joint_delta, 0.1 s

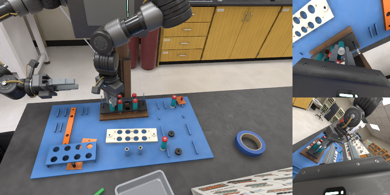R joints 62 62 -92 113 2 39 1, 442 -153 213, 1 100 0, 50 0 87, 41. L joints 101 -7 -115 101 -62 6 -28, 425 -23 90, 0 0 -100, -71 -70 0, 20. Torso joints 838. Base. Camera 1005 12 662, -71 14 -69, 15 99 5

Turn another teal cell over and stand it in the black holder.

L493498496498502493499481 B500500500
